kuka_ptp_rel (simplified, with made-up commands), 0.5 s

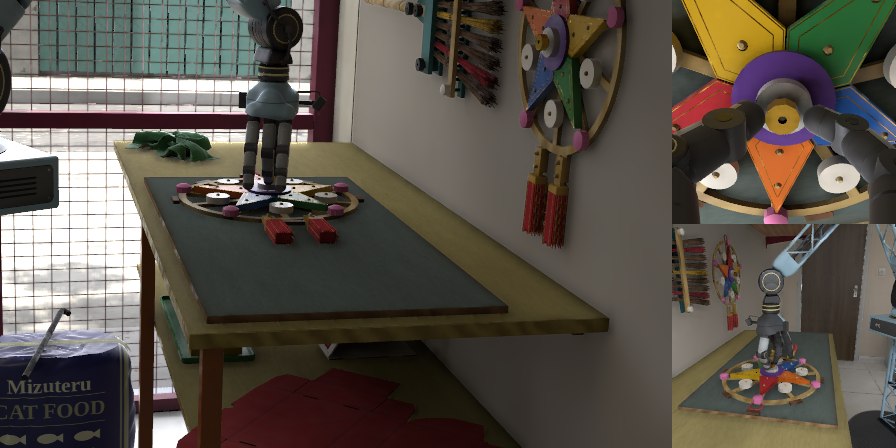R joints -20 38 -22 102 19 44 125, 729 45 73, 0 0 -100, -73 -69 0, 27, tips 0 -26 175, 30 95 177, 0 25 178, -30 95 176. Torso joints 467. Base. Camera -670 -1577 517, 68 69 -25, 72 -69 5

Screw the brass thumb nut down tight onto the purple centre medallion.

PTP_REL {A1 9.15, A2 -1.54, A3 12.44, A4 0.11, A5 -11.20, A6 -1.61, A7 -42.86}
GRIP(29.6)
SET_thumb({thumb_x 0.0, thumb_y -1.1, thumb_z -0.1})
SET_index({index_x 0.0, index_y 21.1, index_z -12.6})
SET_middle({middle_x 0.0, middle_y 0.9, middle_z 0.3})
SET_ring({ring_x 0.0, ring_y 23.1, ring_z -14.0})
